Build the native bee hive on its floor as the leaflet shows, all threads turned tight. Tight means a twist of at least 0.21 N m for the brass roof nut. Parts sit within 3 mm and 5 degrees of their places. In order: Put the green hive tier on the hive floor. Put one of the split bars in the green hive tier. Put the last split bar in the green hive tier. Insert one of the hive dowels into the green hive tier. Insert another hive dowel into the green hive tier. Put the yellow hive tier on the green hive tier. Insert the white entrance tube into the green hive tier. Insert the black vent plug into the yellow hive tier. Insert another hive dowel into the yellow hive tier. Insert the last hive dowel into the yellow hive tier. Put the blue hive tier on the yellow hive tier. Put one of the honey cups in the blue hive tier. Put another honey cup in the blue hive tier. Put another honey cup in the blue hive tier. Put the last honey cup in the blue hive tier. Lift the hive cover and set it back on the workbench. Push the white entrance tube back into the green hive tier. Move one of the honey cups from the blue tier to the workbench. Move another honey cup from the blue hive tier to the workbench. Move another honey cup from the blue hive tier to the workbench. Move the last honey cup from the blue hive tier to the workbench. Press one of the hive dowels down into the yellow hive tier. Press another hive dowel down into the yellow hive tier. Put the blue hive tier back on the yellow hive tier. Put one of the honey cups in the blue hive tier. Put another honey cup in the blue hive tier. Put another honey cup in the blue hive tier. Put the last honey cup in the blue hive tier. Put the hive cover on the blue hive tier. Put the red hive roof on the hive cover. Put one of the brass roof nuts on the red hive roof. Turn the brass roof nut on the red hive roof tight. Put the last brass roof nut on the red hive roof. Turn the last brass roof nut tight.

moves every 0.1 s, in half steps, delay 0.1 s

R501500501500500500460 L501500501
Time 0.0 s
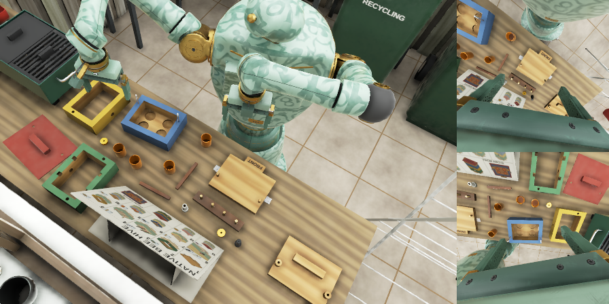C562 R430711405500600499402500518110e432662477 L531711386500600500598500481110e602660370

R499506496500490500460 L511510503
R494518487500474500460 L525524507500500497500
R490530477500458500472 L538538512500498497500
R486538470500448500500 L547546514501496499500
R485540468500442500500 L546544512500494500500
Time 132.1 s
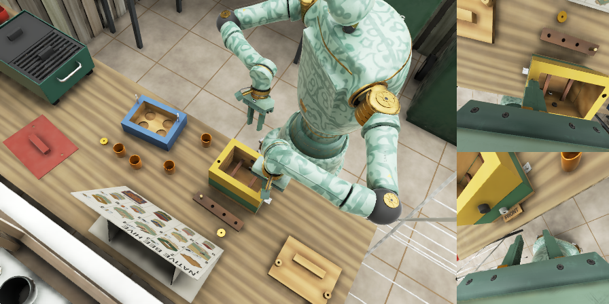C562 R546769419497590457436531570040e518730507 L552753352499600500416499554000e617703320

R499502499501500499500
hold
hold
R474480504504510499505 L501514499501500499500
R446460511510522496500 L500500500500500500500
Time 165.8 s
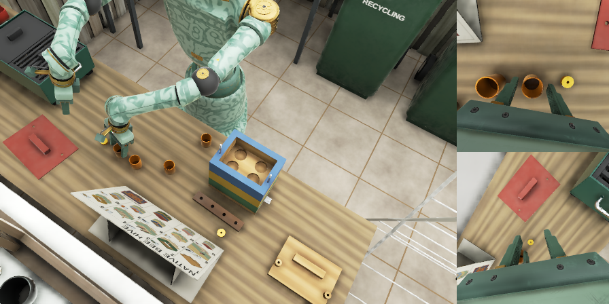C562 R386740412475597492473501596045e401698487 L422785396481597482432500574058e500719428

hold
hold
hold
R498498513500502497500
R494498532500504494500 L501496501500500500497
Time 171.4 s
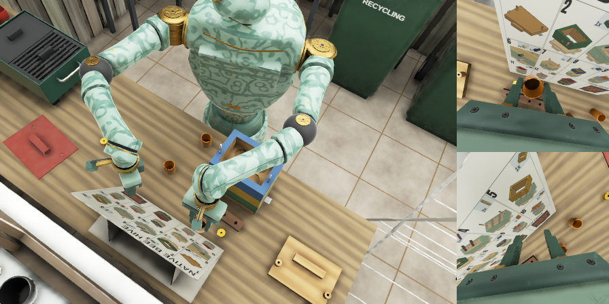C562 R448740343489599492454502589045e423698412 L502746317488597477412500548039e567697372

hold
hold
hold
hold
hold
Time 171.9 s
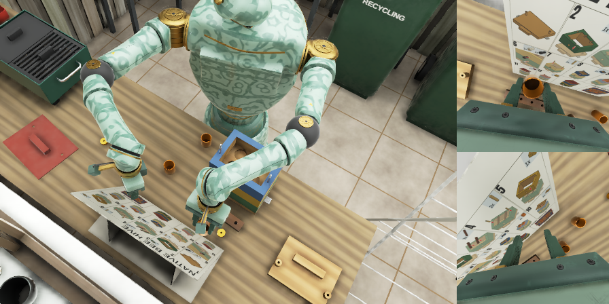C562 R450740341489599492454503589045e424698409 L503746316488597477412500547039e569697370

hold
hold
R496508517504486502512 L515480516500498500500
R494518532508470500500 L528460531500496500500
R490528546514456501500 L541444546500492500500
R487532555517450501500 L549442558500492500500
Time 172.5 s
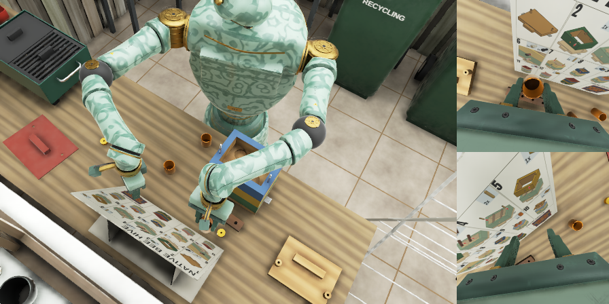C562 R449743344490599493445500583057e422699411 L506742318488597477411500546039e574694369

R486534556517446501500 L557448567500492500500
R486534556517446501500 L561456571501490501500
R487534557518446500500 L564468574501490501500
R487534557517446498500 L568478576501490499500
R486534556516446497500 L570488577501492499500
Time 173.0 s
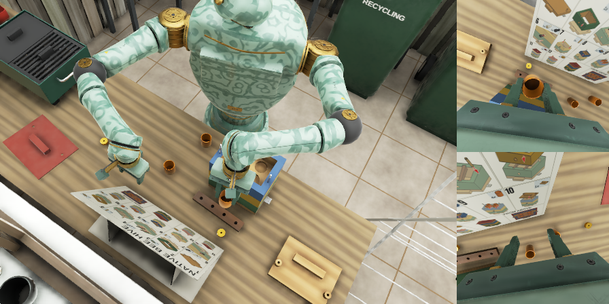C562 R446752358489599503413489548057e415705418 L521730335489596475408500538039e596686369

R486532556517448495500 L568494579501492499500
R486534556519448497500e482530527 L567498577501492499500
R486534556519446494500e483532529 L561500571501492499500
R486534556517446492500 L545510553503494500500
R486532556517448492500 L528516534501496501500
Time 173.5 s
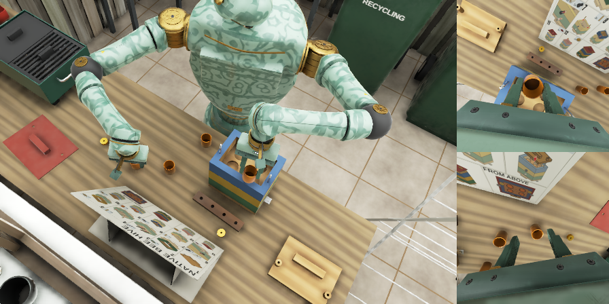C562 R442761372489599513401489499057e409713426 L538729354492596474405500532039e614684373

R487534555517448492500 L515516516
R489534550516452491500 L507508507
R491534538513466494500
R493534522507482496500 L500500503501500499500
R498524510503492500500
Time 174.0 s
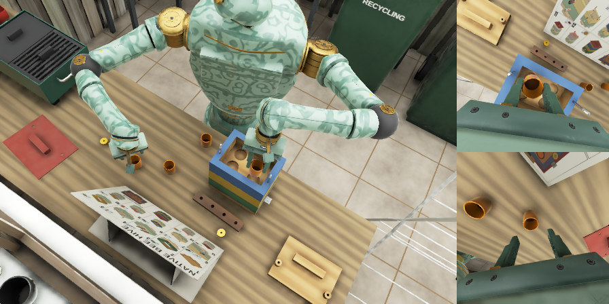C562 R438770385488597521410499457057e405719433 L542732358491596474405499530039e619686374

R500512503500496500500
R501502501 L501498501
hold
hold
hold
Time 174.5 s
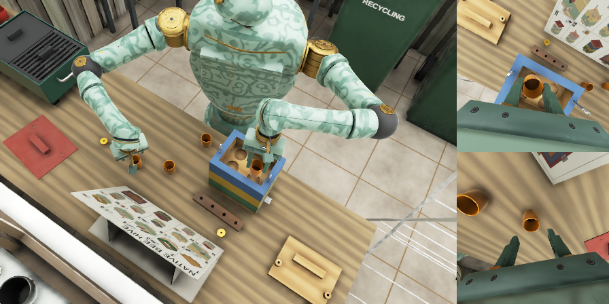C562 R438773386488597522412500453057e405721434 L542732358492597475405500530039e618686374

L501502501
L501508501500500497500
L501526501
L501542501
L501552501
L501550501
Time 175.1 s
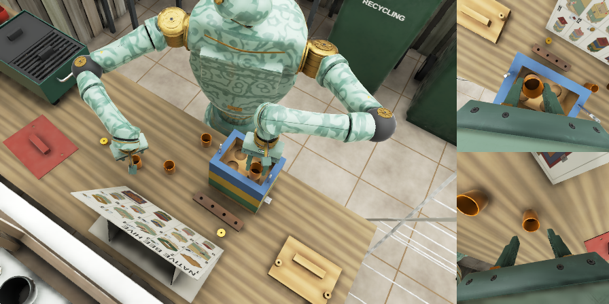C562 R438773386488597522412500453057e405721434 L542739358493597475405501530039e618688373

L500538503
L500526503
L500518503
L501518501
L501514501
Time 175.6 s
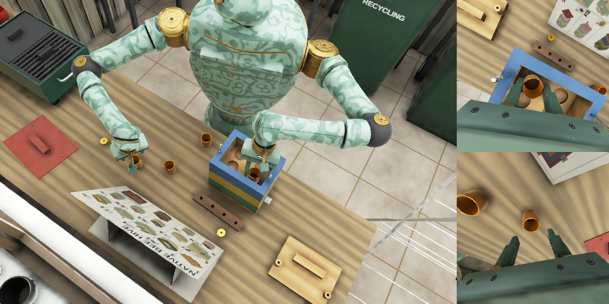C562 R438773386488597522412500453057e405721434 L542747359493597475405501530039e618694372

L501508501
hold
hold
R501516501
R503532500500502500500
R503540500
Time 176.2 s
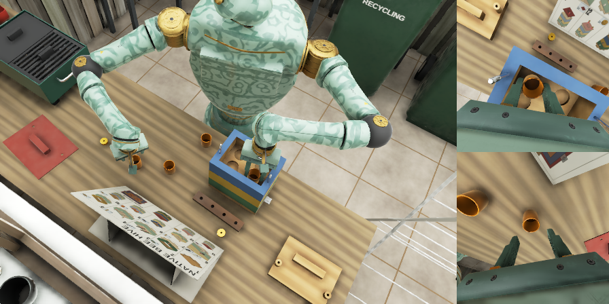C562 R438774386488597522412500453057e405721434 L542749359493597475405501530039e618695372

R500536500
R500534503e505528503
R501530501
R500518500
R500504500500500500500
